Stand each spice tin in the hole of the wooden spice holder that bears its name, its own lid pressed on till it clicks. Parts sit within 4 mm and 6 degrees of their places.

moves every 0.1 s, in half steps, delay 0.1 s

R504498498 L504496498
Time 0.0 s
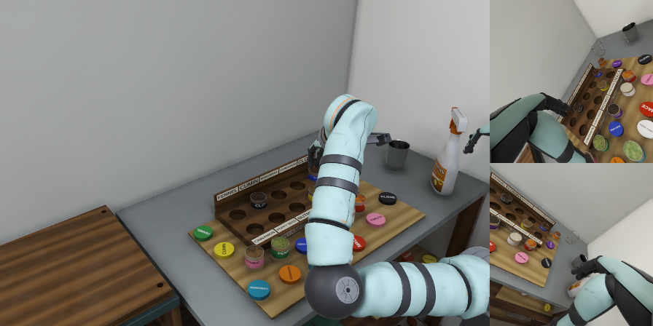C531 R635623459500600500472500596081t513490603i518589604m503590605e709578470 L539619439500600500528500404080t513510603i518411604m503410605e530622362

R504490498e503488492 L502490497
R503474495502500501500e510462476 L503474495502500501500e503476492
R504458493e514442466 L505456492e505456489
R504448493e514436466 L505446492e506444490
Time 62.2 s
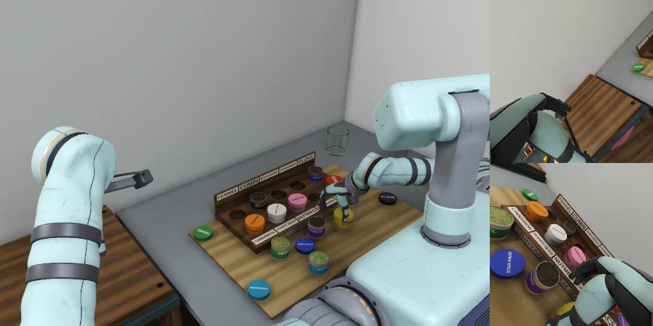C531 R552675475500600500436500577063t513501604i518577605m503577605e636645474 L435601374500600500559500419080t513510603i518411604m503410605e457600295

R432510445500504500500
R445528456500504502500
R462546467500506502500
R481546483
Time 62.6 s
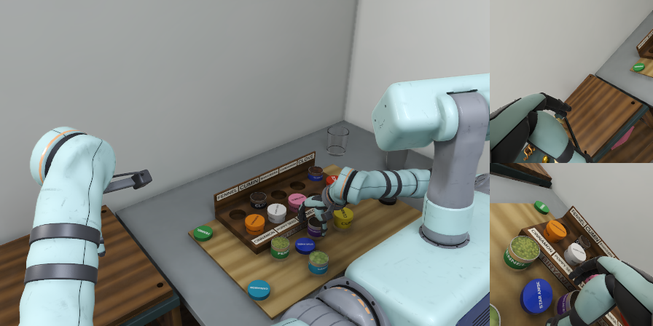C531 R537681465500600500440500580063t513501604i518577605m503577605e619654473 L435601373500600500559500419080t513510603i518411604m503410605e457600295

R496534494500502500500
R502518498
hold
hold
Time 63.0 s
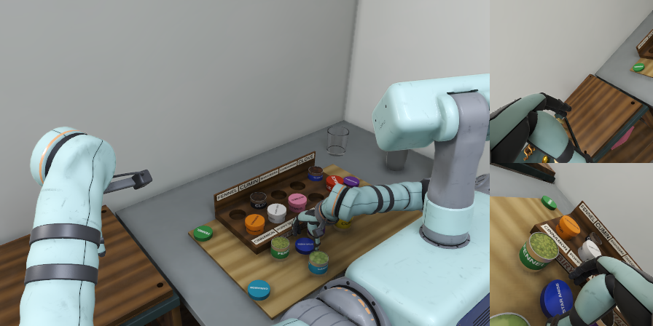C531 R536687463501600500441500581063t513501604i518577605m503577605e618657471 L435601373500600500559500419080t513510603i518411604m503410605e457600295

hold
hold
hold
R504496500
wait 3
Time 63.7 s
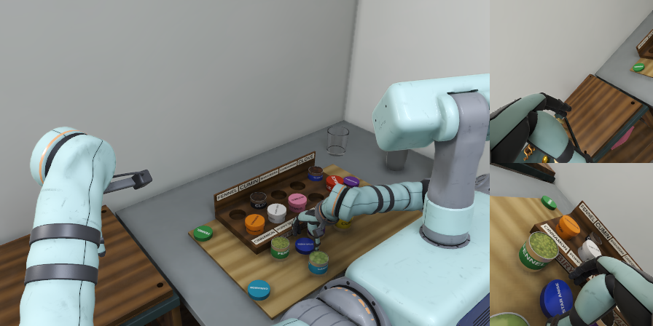C531 R536687463500600500441500581063t513501604i518577605m503577605e618657471 L435601373500600500559500419080t513510603i518411604m503410605e457600295

R502512500t500505500i500495500m500495500
R502524500500500502500
R502520498t500505500i500495500m500495500
R502512498t500505500i500495500m500496500
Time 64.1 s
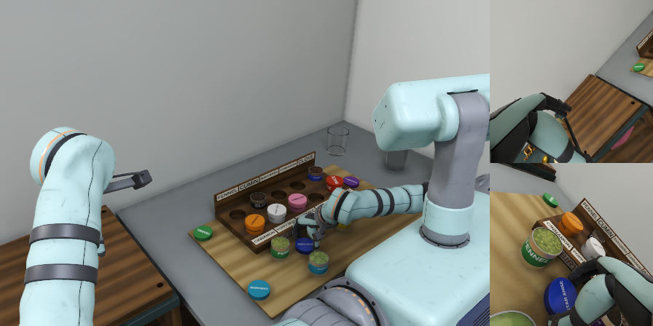C531 R536691463500600500441500581055t513505604i518573605m503573605e619659470 L435601373500600500559500419080t513510603i518411604m503410605e457600295

Ri500497500m500499500
R504500500t501517498i500489499m501495499
Rt502528495i500482498m501491499
hold
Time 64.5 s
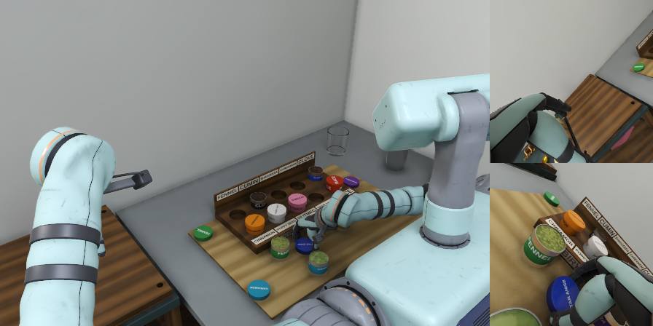C531 R536692463500600500441500581049t513509604i518570605m503570605e620659470 L435601373500600500559500419080t513510603i518411604m503410605e457600295

R502496500t502523496i499484498
R502480500500504500500t502529493i499480496m500490498
R502456500500506500500t503531492i499478496
R502430500500510500500t503535491i499475495m500486497
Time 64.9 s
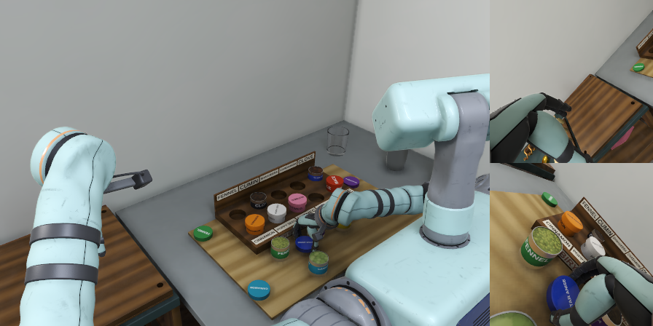C531 R536689463500600500442500582047t513510604i518570605m503569605e619659470 L435601374500600500559500419080t513510603i518411604m503410605e457600295

R503416508500514500500
R511434541500514500500
R521462574500514500500
R526482590500514500500
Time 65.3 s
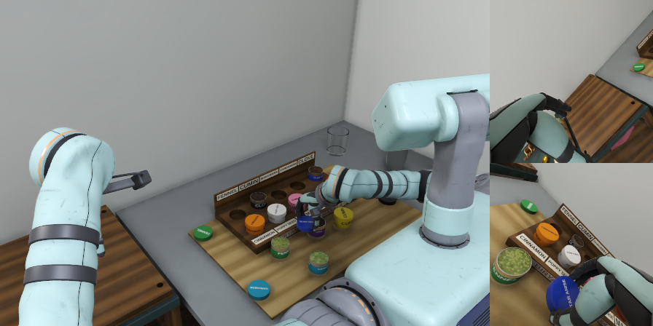C531 R537675470500600500451500587046t513510605i518569605m503568605e616652474 L435601373500600500559500419080t513510603i518411604m503410605e457600295

R525494596500516500500
R525498598500516500500
R525498598502514500500
R525498596502514500500
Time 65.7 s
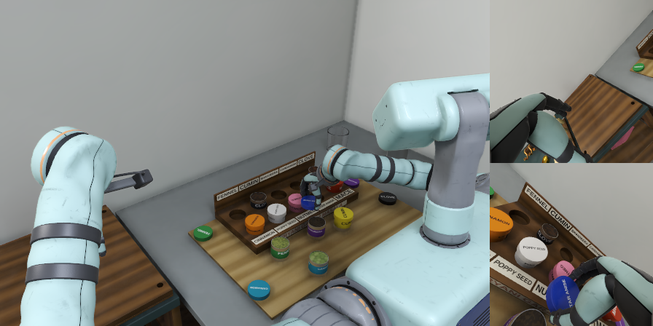C531 R542674491500600499461501592046t513510605i518569605m503568605e623648476 L435601374500600500559500419080t513510603i518411604m503410605e457600295

R523498596502516500500
R525498596502516500500
R525496596502514500500
R523498596502514500500
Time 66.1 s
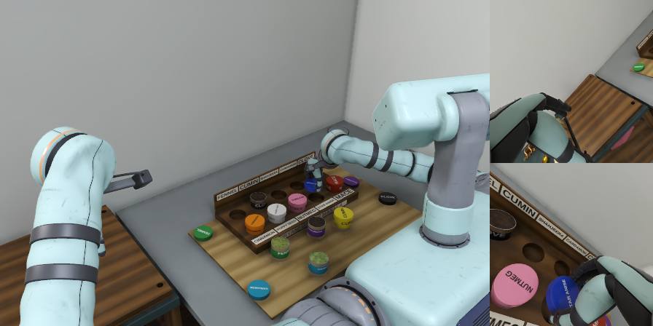C531 R548674515500600499473501596046t513510605i518569605m503568605e626645477 L435601374500600500559500419080t513510603i518411604m503410605e457600295

R523498596502516500500
R524498592502514500500
R520502584502512500500
R516504561502510500500
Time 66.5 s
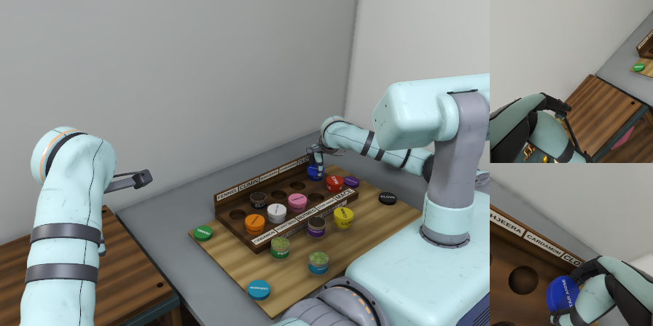C531 R553674536500600499483501599046t513510605i518569605m503568605e622642478 L435601374500600500559500419080t513510603i518411604m503410605e457600295

R511506539502508500500
R507504519
hold
R502498498502500500500
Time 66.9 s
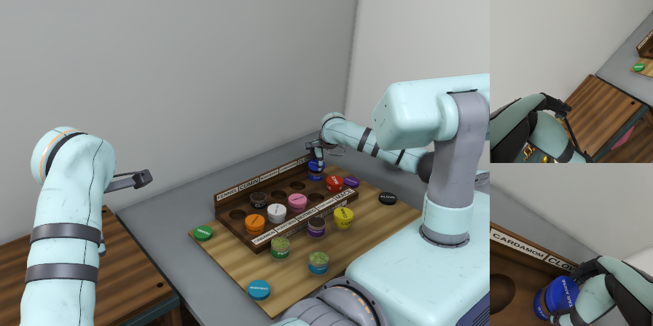C531 R554675541500600499487501599046t513510605i518569605m503568605e620642479 L435601374500600500559500419080t513510603i518411604m503410605e457600295

hold
hold
R500506500
R500516500502500500500
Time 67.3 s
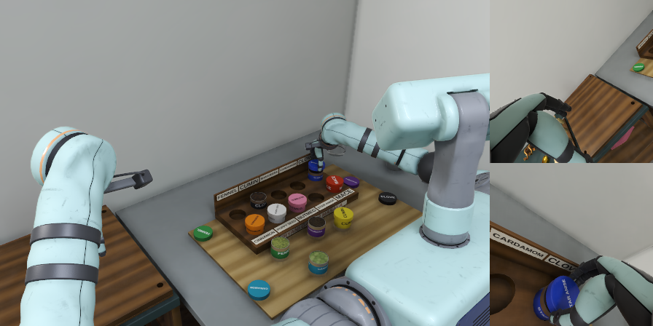C531 R554675541500600500487500599046t513510605i518569605m503568605e620642479 L435601374500600500559500419080t513510603i518411604m503410605e457600295

R500520500
R500520498
R502520498
R502520498
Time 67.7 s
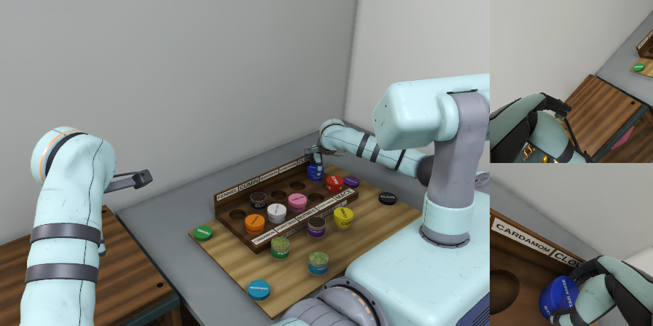C531 R554681542500600501487499599046t513510605i518569605m503568605e620644478 L435601373500600500559500419080t513510603i518411604m503410605e457600295

R502522498
R502528500
R502528500
hold
